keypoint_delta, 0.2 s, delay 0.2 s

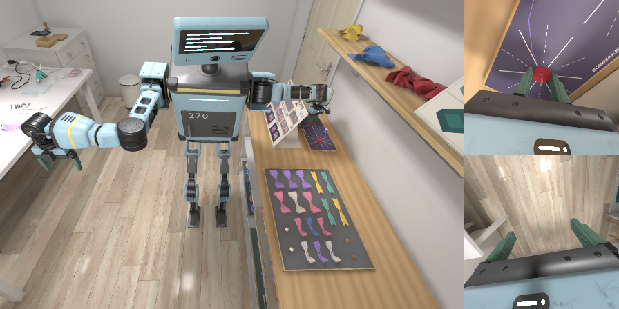R -624 742 645, 0 100 0, 100 0 6, 110. L 642 936 1361, 0 100 0, -90 0 -44, 35. Base. Camera 969, 6 69 72, 100 -8 0

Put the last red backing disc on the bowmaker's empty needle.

L500500500486500494513500507 B500500500
